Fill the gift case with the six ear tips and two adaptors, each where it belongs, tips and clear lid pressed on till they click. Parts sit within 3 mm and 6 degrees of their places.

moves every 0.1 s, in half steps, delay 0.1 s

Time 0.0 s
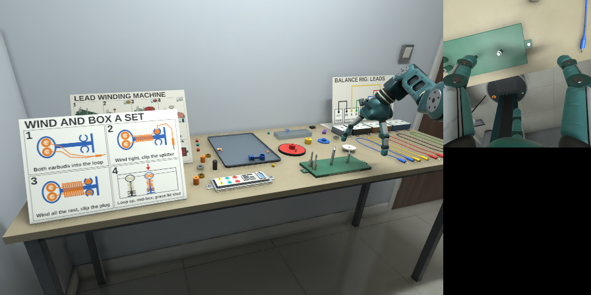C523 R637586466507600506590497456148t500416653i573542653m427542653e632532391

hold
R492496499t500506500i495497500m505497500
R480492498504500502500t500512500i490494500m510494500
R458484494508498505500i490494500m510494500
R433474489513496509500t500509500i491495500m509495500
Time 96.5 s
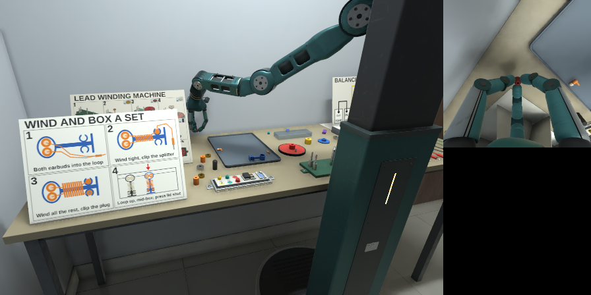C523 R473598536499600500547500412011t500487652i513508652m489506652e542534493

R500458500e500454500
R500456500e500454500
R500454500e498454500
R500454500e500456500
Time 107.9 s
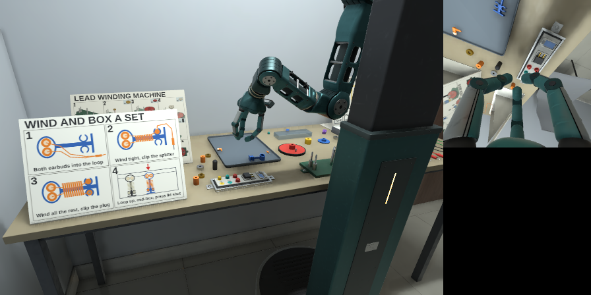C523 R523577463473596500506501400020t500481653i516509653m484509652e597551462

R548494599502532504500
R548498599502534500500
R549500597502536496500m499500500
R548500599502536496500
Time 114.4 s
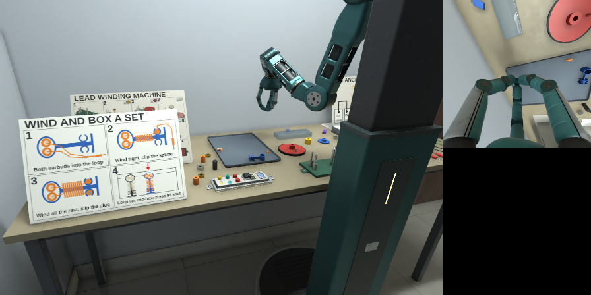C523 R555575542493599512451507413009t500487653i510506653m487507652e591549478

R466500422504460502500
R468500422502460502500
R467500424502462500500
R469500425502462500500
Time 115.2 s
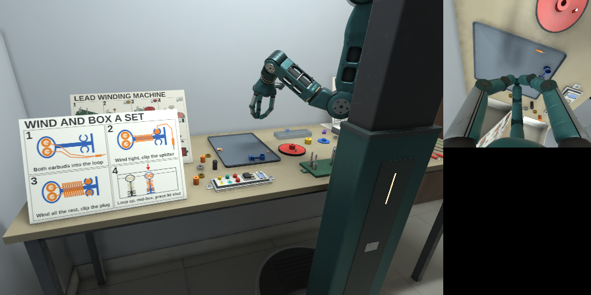C523 R541575509487599510507511401009t500487653i510506653m487507652e604551464

R469500429500460498500
R469500427500460500500
R469500427500460500500
R469500427498460498500
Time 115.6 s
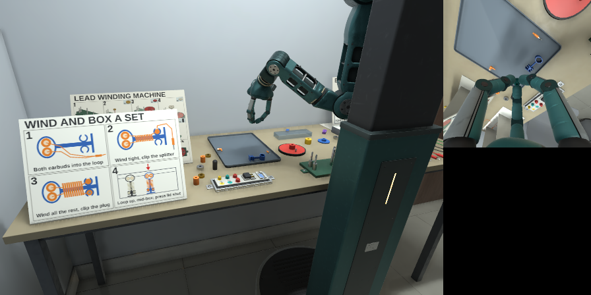C523 R533575492485599507539512409009t500487653i511506653m488507653e607551463

R467500428498462498500
R467500426498462498500
R467500424500460496500
R466500422500460496500
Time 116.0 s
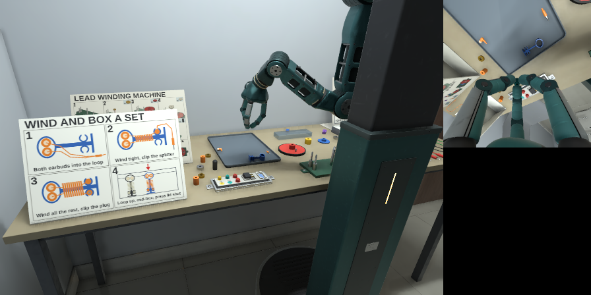C523 R527575476487599503563511423009t500487653i511506653m488507653e604551464

R464500420498460496500
R464502420498460496500
R464502418498460496500
R462510414501462494500
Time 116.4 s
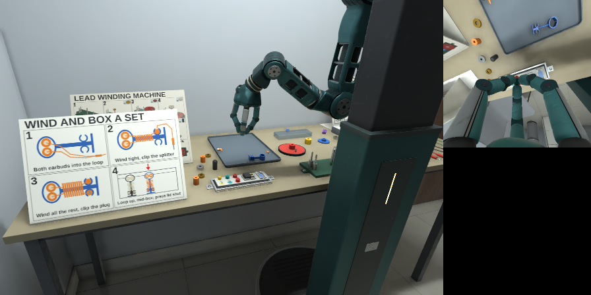C523 R519576459490599500583508445009t500487653i511506653m488507653e597551462

R463520412501462492500
R462542416501462492500
R465562424501462492500
R476584443501464494500
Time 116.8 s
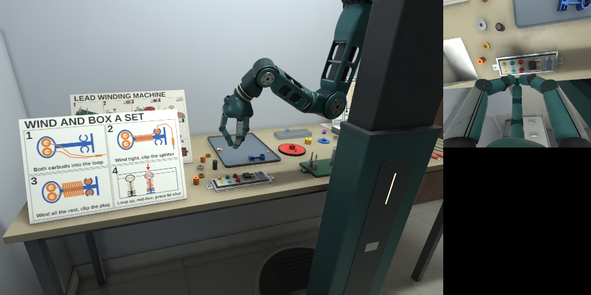C523 R511584442496600500595503470009t500487653i511506653m488507653e588550458

R485596464501470494500
R495592485500478496500
R498574496500486498500
R500548502498492500500
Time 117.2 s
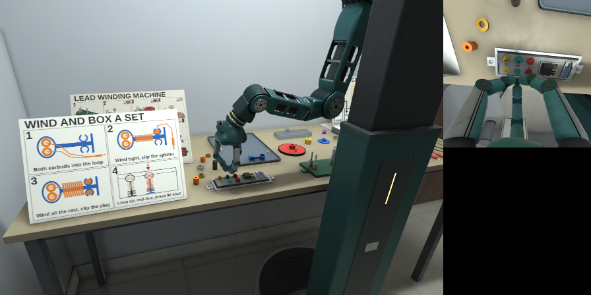C523 R509602437500600501599500487009t500487653i511506653m488507653e588550458

R500524502
R502508502500500502500
hold
hold
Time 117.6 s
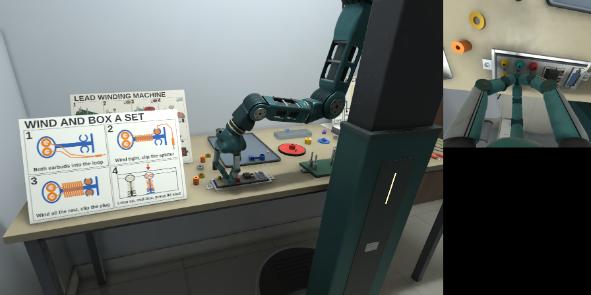C523 R509605437500600500599500489009t500487653i511506653m488507653e589550458

hold
hold
R500504500
R502506500
R502506500
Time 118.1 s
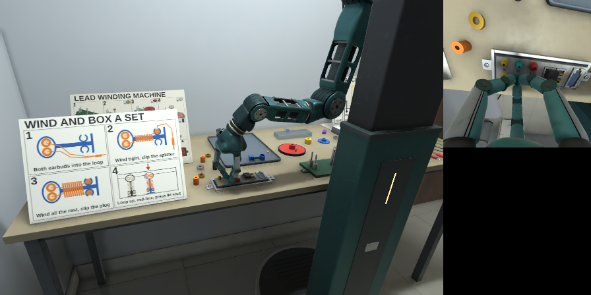C523 R510606437500600500599500488009t500487653i511506653m488507653e589550458

R500504500
hold
R498502500
R500504500
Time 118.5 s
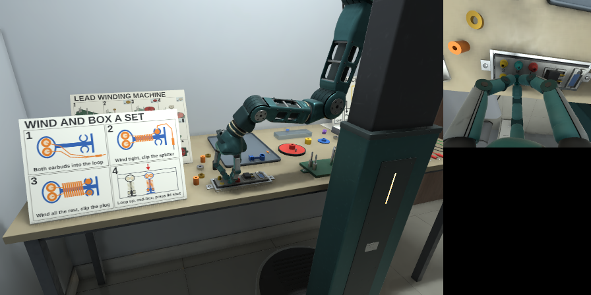C523 R509607437500600500599500488009t500488653i511506653m488507653e589550458

hold
hold
hold
R500502500t500505497i493497497m508496496
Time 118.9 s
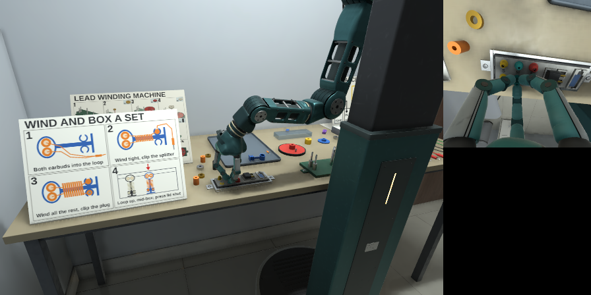C523 R510607437500600500599500488009t500488653i510506653m488507653e589550458

Rt500510495i487494493m513493492
R500504500t500513493i482491489m518490488
R500506500i483491489m518490488
R500508500i484492490
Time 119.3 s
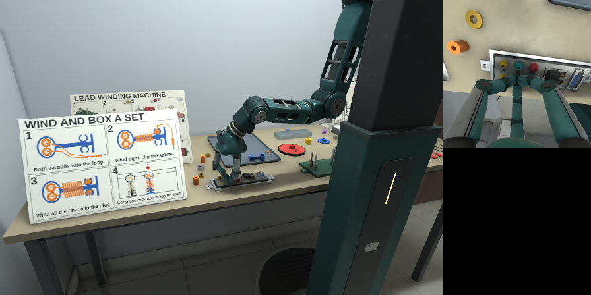C523 R510607437500600500599500488006t500489652i509505652m489507652e589550458

R500510500i484492490m517491489
R500514500i484492490m517491489
R500516502i484492491
R500516500i484493491
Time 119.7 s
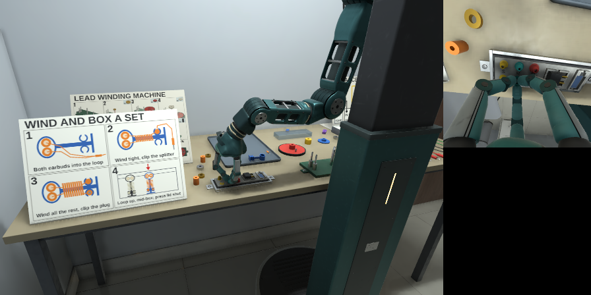C523 R509608437499600500599501488006t500489651i509505651m488507651e589550458

R502518500i484493491
Ri484492491
Ri484493491
Ri484493491m518490490
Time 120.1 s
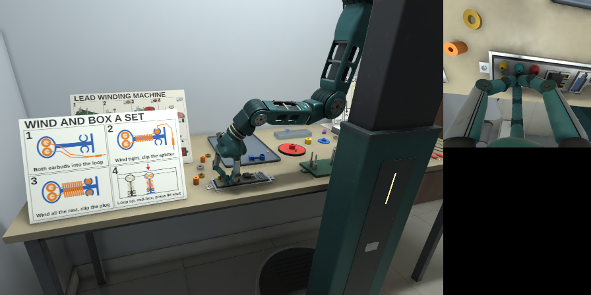C523 R509609437499600500599501489006t500489651i509505651m488507651e589550458

Ri484493491m518491490
Ri484493491
R502506498i484493491m517491490
R502500498t500508496i488495494m513493493
R500498498t500503499i496498498m505498498
Rt500499500i500500499m499500500
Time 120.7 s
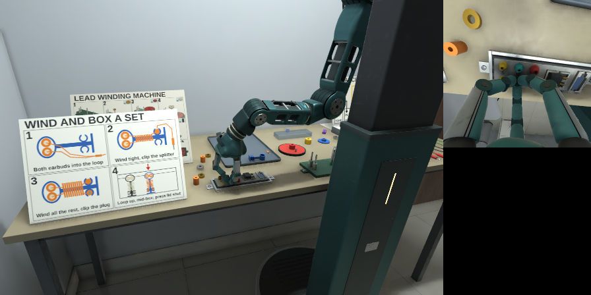C523 R509609437500600500599500488007t500489652i509505652m488507652e589550458

Ri501500500m499501500
Rt500498499i501501499m498501499
R500500500i501501500m499501500
Rm499501500
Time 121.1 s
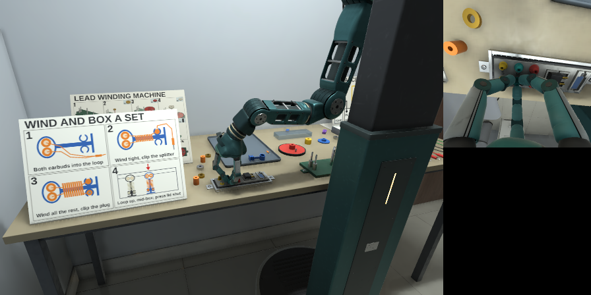C523 R510609437500600500599500488012t500487651i511506652m486508651e589550458

hold
R500498500m501499500
R500484500
R500472500
R500478500t500498501i502501500
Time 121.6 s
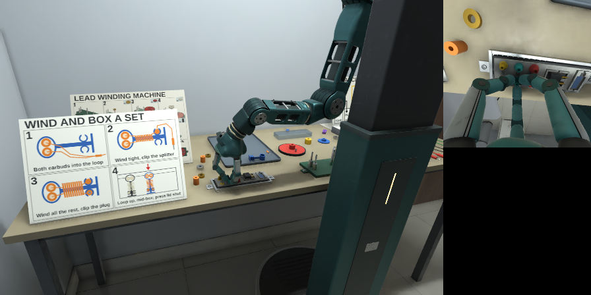C523 R509607437500600500599500488012t500486651i511507652m487508652e589550458

Ri503502500m499500500
Rt500497501m499501501
R500500500t500501501i498499501m501500501
Rt500504501m503498501
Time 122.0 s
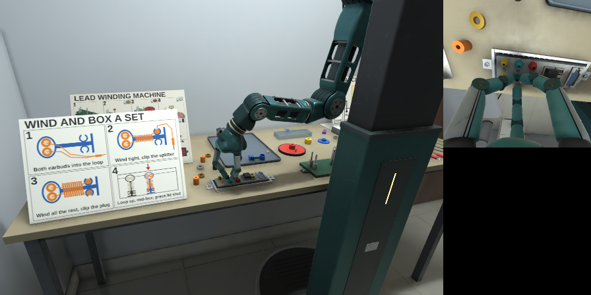C523 R509605437500600500599500488015t500484652i514508652m486508652e589550458

Ri496498500m504498500
Rt500505500i495497500m505497500
Rt500506500i495497500m505497500
Rt500506500m505497500
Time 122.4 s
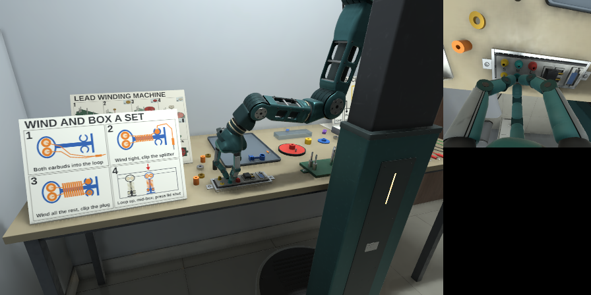C523 R509605437500600500599500488004t500490653i509505653m491505653e589550458

Rt500505500i495497500m505497500
R500506500t500504498i495497498m504498498
R500510500t500506497i493496496m507496496
R500512500i493496496m506496496
